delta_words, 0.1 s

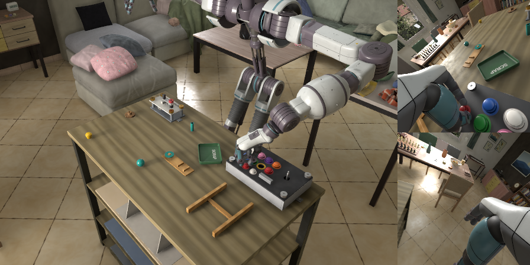R -309 550 1867, 1 100 0, -97 1 -25, 119, tips 21 -14 152, 30 130 154, 6 130 155. L 192 888 997, -1 100 0, 99 1 14, 5, tips 22 -40 153, 24 -75 155, 9 -56 78. Base. Camera 1862, 0 60 80, 100 0 0

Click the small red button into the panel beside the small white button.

R near 1t500500500i500500500 L down 1 tipaway 0 close 1t500501500m500500500 B500500500
